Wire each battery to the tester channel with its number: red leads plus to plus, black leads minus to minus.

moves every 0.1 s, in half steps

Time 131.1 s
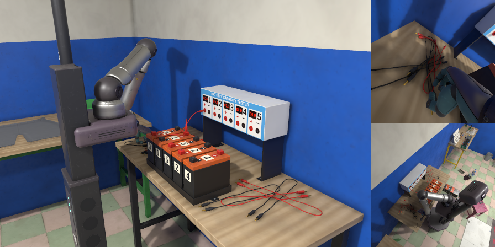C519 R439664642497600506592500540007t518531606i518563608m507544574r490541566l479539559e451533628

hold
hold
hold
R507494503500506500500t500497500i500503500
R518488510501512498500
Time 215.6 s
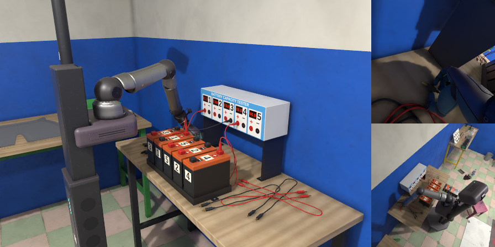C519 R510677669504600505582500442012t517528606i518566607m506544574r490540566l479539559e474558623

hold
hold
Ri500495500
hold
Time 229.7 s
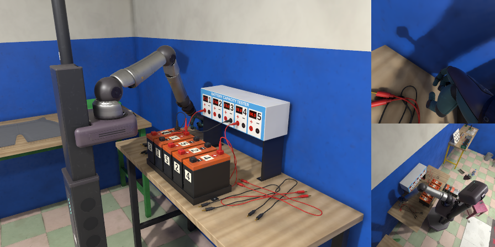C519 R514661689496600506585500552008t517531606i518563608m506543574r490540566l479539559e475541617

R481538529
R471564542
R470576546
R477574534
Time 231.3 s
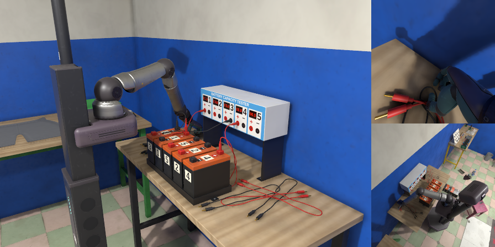C519 R509677698496600506585500552009t517529607i518563608m506543574r490540566l479539559e473557624

R499500497t500503500i500495500
Rt500498500i500495500
Ri500495500
Ri500495500
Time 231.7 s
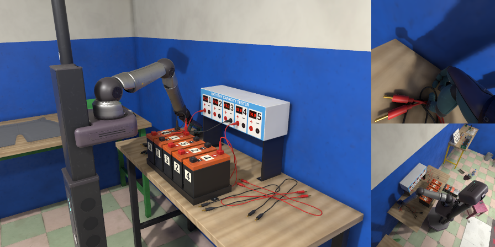C519 R510677698496600506585500552006t517529606i518557608m506543574r490540566l479539559e473557624

Ri500495500
Ri500495500
Ri501495499
Ri501495499
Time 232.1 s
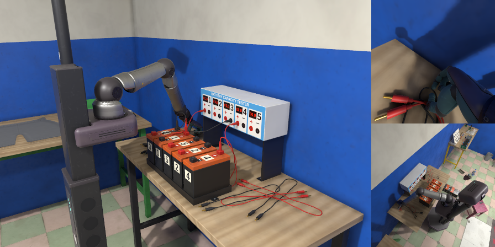C519 R510677698496600506585500552005t517528606i519552608m506543574r490540566l479539559e473557624

Rt501500500i500499500
Rt501506498i501496497m500500499r500500498l500500499
Rt501511497i501492495m500500497r500500497l500500497
Rt501513495i502490493r500500497
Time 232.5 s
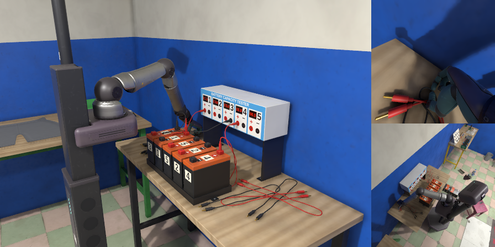C519 R509677698496600506585500552000t517532605i520547606m506543573r490540565l479539558e473557624

Rt501511496i501491494m500500497r500500497l501501497
Rt502511495i502490493m500500497r500500497l501501498
R499500497t501511495m500500497r500500497l501501498
Rm500500497r500500497l500500498
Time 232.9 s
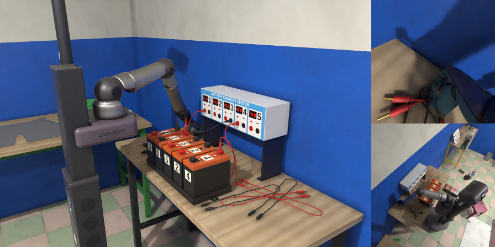C519 R509677698496600506585500552000t517535606i520548606m506543569r490540561l479540555e472557624

Rm500500497l500500498
Rm500500497r500501497l500500498
Rm500500497l500501498
Rm500500497
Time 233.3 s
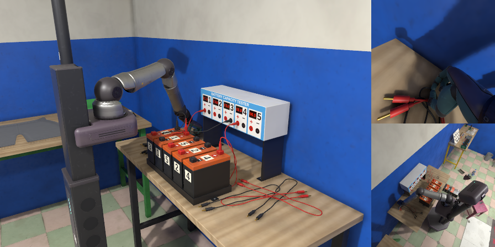C519 R509677698496600506585500552000t517535606i520548607m506543565r490541558l479541552e472557624

Rm500501498r500501499l500501499
Rr500501499
Rm500501499
Rr500501499
hold
Rr499501499
hold
R499492497
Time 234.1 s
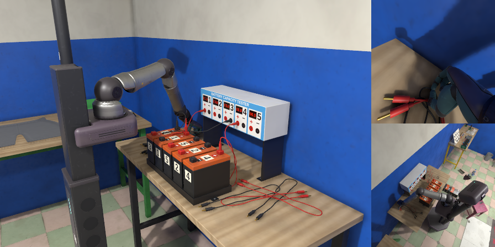C519 R509677698496600506585500552000t517535606i520548607m507545563r490542556l478542551e472557624

R499478497r500501500
R499446497
R501412498
R499378497
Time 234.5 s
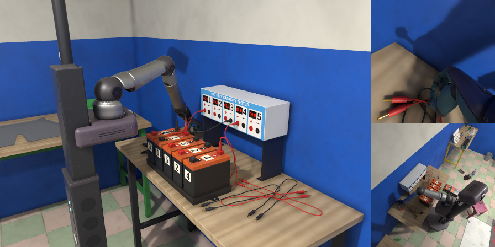C519 R509671698496600506585500552000t517535606i520548607m507545563r490543556l478542551e473552622

R500356496
R500342496
R500336496500500500500
R496334494
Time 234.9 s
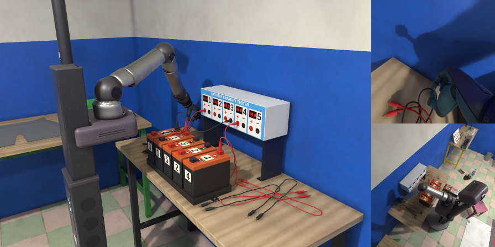C519 R510648698497600506586500552000t517535606i520548607m507545563r490543556l478542551e473536615

R494332493
R491332492e487410438
R489332491
R485334489
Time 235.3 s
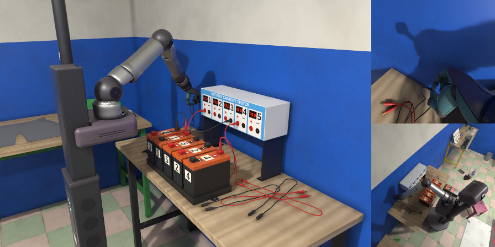C519 R509622697497600506586499552000t517535606i520548607m507545563r490543556l478542551e472521605

R483334489
R483334489
R484332487
R486332487e471446451
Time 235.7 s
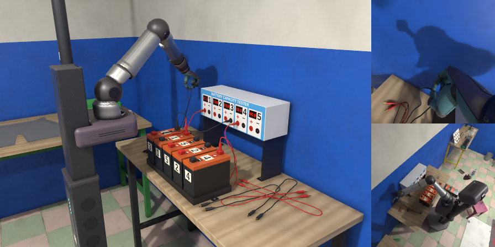C519 R507600696497600506586499552000t517535606i520548607m507545563r490543556l478542551e469510596

R485332489
R490332487
R497332486500502500500
R509336478500504500500
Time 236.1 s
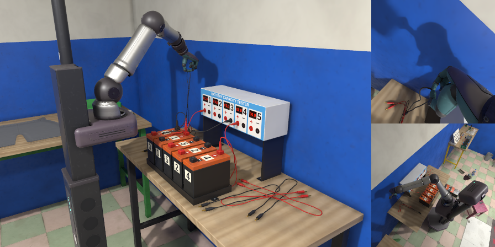C519 R505574695497600506586500552000t517535606i520548607m507545563r490543556l478542551e464503589

R519342471500506500500
R518376473500506500500
R512424481
hold
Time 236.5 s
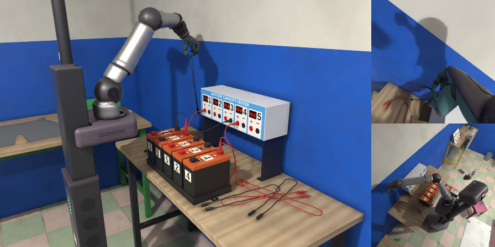C519 R508551691497600506587499549000t517535606i520548607m507545563r490543556l478542551e462500586

hold
R500494496
hold
hold
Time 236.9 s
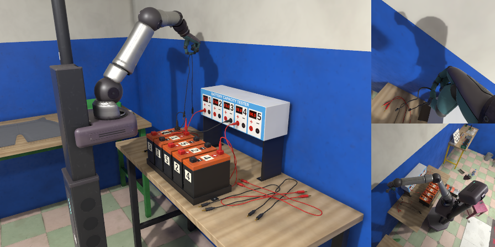C519 R508549691497600506587500549000t517535606i520548607m507545563r490543556l478542551e462500586

hold
hold
hold
hold
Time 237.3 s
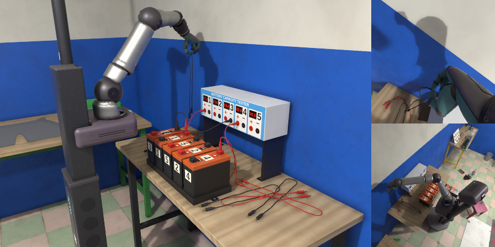C519 R508549691497600506587499549000t517535606i520548607m507545563r490543556l478542551e462500586

hold
hold
hold
hold
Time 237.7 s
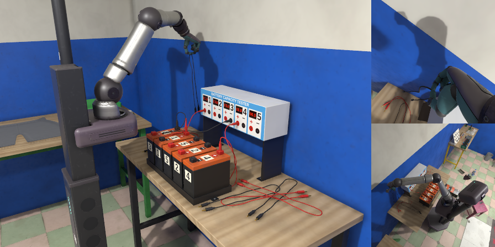C519 R508549691497600506587499549000t517535606i520548607m507545563r490543556l478542551e462500586

hold
hold
hold
hold
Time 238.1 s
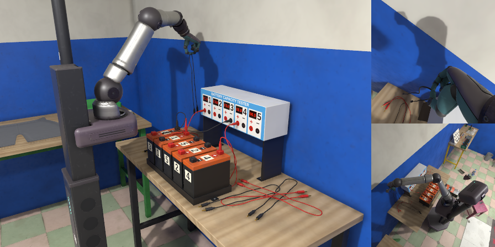C519 R508549691497600506587499549000t517535606i520548607m507545563r490543556l478542551e462500586

hold
hold
hold
hold
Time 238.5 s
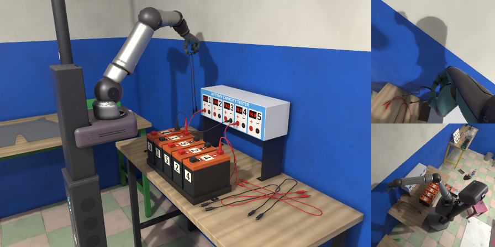C519 R508549691497600506587499549000t517535606i520548607m507545563r490543556l478542551e462500586

hold
hold
hold
hold
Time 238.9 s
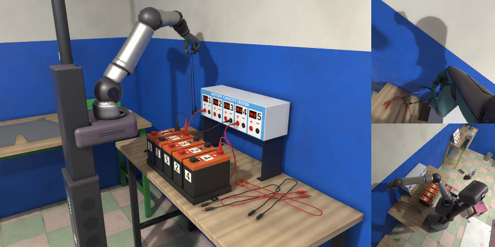C519 R508549691497600506587499549000t517535606i520548607m507545563r490543556l478542551e462500586

hold
hold
hold
hold
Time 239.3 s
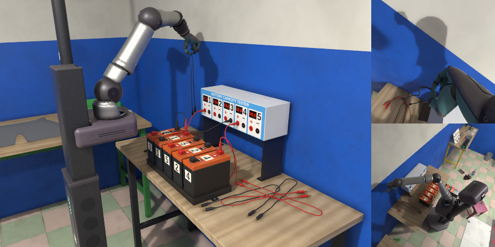C519 R508549691497600506587499549000t517535606i520548607m507545563r490543556l478542551e462500586

hold
R493498495
R488498493502502501500
R474498489502504501500
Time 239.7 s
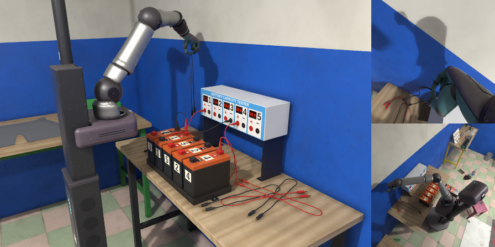C519 R508549691497600506587499549000t517535606i520548607m507545563r490543556l478542551e462500585

R462498486500506500500
R447498482500508500500
R432498480500510500500e458470487
R417498476500512500500
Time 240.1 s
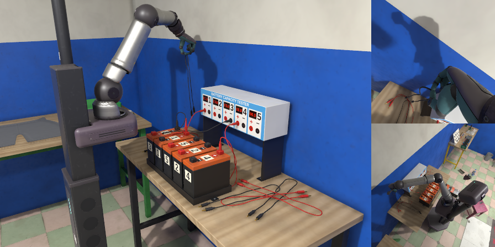C519 R501549689497600507589499545000t517535606i520548607m507545563r490543556l478542551e458497583

R401498471500512500500
R384498466500512500500
R371498461500510500500
R356498456499510502500
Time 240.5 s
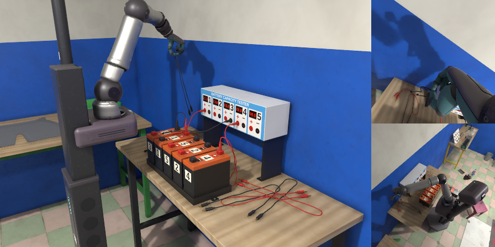C519 R484549684498600507592499539000t517535606i520548607m507545563r490543556l478542551e449491579

R346498454499510502500
R341500455499510502500
R341500455500512500500
R353500457500512500500
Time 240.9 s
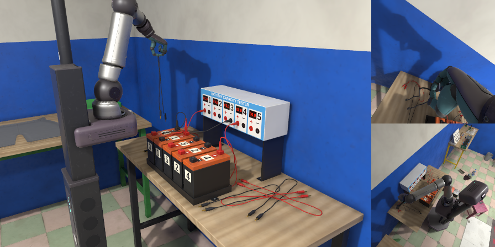C519 R460550678498600507594500534000t517535606i520548607m507545563r490543556l478542551e438486573

R365500460500512500500
R380508465498510499500
R397524467497510501500
R411550473499510502500
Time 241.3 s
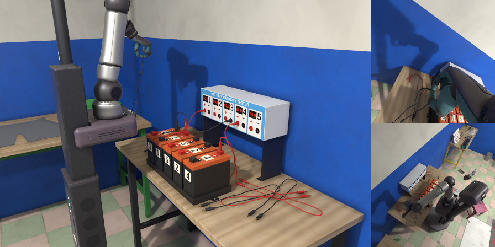C519 R440551672499600507596499529000t517535606i520548607m507545563r490543556l478542551e432485572

R427576478499510502500
R442602482500508500500
R456618486500506500500
R472618488500504500500
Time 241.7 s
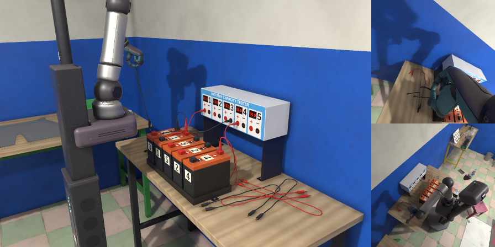C519 R431562670499600507597500524000t517535606i520548607m507545563r490543556l478542551e433486577

R484610491
R496590494
R502572496
R509554499
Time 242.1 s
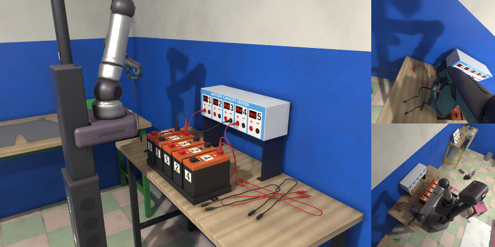C519 R429580669499600507597500523000t517535606i520548607m507545563r490543556l478542551e436489584

R513542501
R515534500
R517530501
R517528501
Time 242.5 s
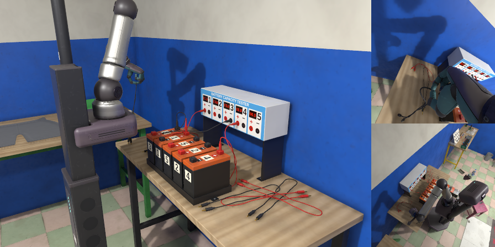C519 R431587669499600507597500523000t517535606i520548607m507545563r490543556l478542551e438490587

R517528501
R520528500
R525528502
R539532506
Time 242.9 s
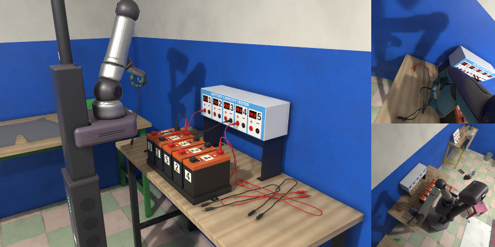C519 R434591670498600507597500523000t517535606i520548607m507545563r490543556l478542551e439492590

R557534509e517512516
R579542514e525518519
R599552518
R613564522
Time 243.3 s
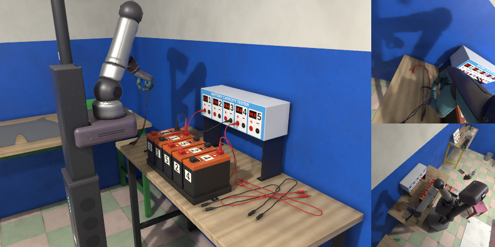C519 R442596672499600507597500523000t517535606i520548607m507545563r490543556l478542551e443494592

R621576523
R624588524
R624598524
R625610523
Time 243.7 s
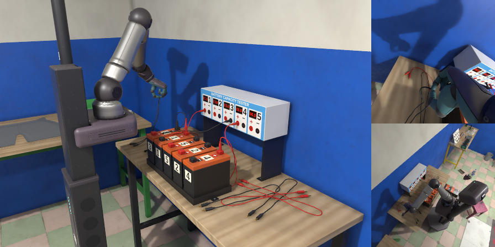C519 R463611677498600507597500523000t517535606i520548607m507545563r490543556l478542551e452501599

R625618523
R627628523
R627634523
R627642523
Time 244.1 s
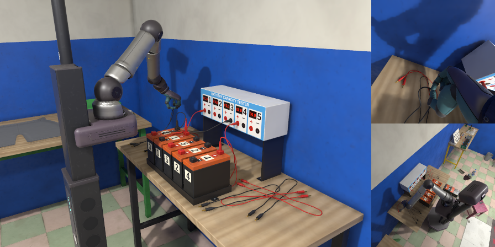C519 R483630682498600507597500523000t517535606i520548607m507545563r490543556l478542551e463515608

R625648523
R624656524
R624660524
R616656523
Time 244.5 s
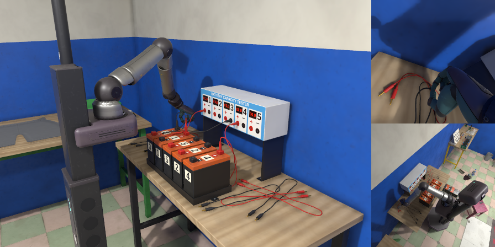C519 R502653686498600506597501523000t517535606i520548607m507545563r490543556l478542551e473535616

R603642518
R579610514
R557578509
R533542505
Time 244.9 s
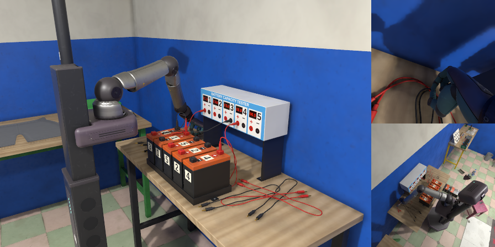C519 R516673689498600506597500523000t517535606i520548607m507545563r490543556l478542551e478555619

hold
R504506500
hold
hold
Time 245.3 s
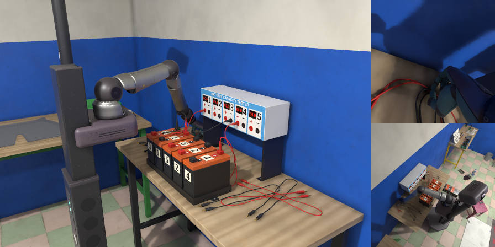C519 R518676690498600507597500523000t517535606i520548607m507545563r490543556l478542551e478558619

hold
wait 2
Ri502491493
Rt501506497i501498497m500499504r500498502l501499502
Rt501499499i499509500r500499504l501499503
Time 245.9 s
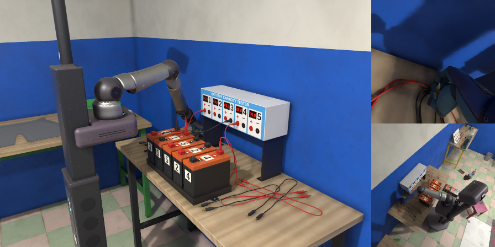C519 R518676690499600507597500523000t517535606i520548607m507544563r490543557l478541552e478559619

Rt500496501i498514501m500499509r500498505l500498505
Rt500495501i497514501m500501507r500499504
Rt500495502i498508501m500500506r500500502
Rr500500502l501500502
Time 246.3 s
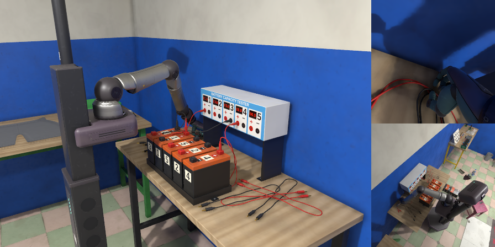C519 R518676690499600507597500523007t517532606i518563607m507544572r490541562l478539556e478559619

Ri500500501r500500502
Rt500498501i500499500m500500501r500500502l501500502
Rr500500502l500500502
R499496497r500500502
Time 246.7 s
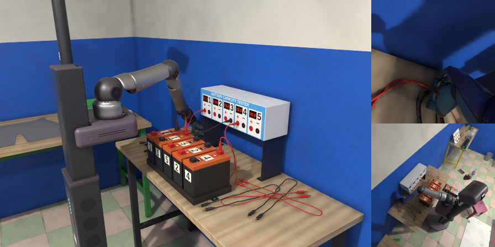C519 R518676690499600507597500523008t518530606i518563608m507543574r490541565l479539559e478559619

R499488497t500499501
R499470497r500499501
R501438498
R501424498t500501500
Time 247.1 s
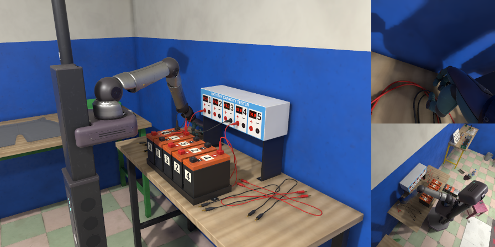C519 R518671690499600507597500523008t517530607i518563608m507543574r490540566l478539559e478556618

R499436497
hold
hold
hold
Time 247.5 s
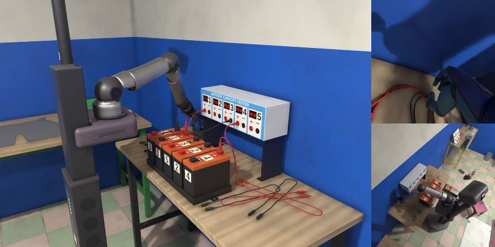C519 R518665690499600507597500523008t518531607i518563608m507543574r490540566l478539559e478550617

hold
R492492494500494500500t500498499i500503500
R478488491498486499500
R453486482497474497500t500498500
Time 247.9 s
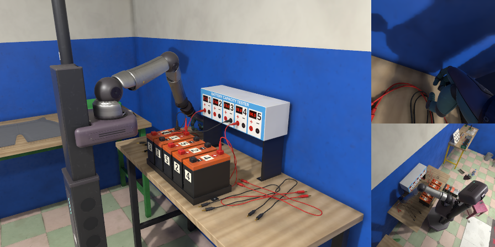C519 R516664689499600507596500527010t518529606i518565608m507544574r490540566l478539559e478548616

R427488473495464496500
R401490467493454495500
R385492460493448495500
R375492456494444493500
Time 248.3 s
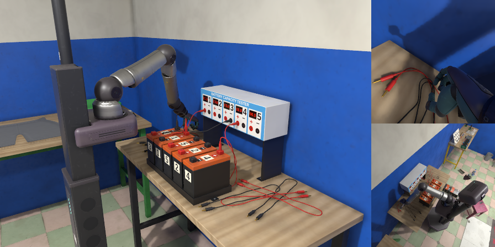C519 R504662685500600504589498546011t518529607i518566608m507544574r490540566l478539559e475540616

R374492453494440493500
R374490453496438494500
R376490454496436494500
R381488454499432497500
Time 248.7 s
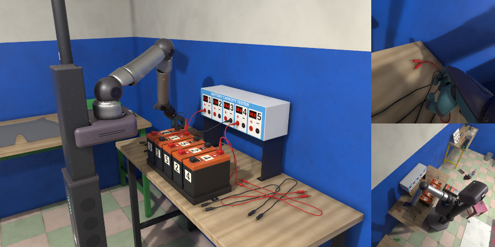C519 R483661677504600501567496575011t518529607i518566608m507544574r490540566l478539559e474533613

R382486455500430500500e529484458
R388486457501428503500e537490453
R389486460500428504500e541496450
R390490462501426509500e539504454
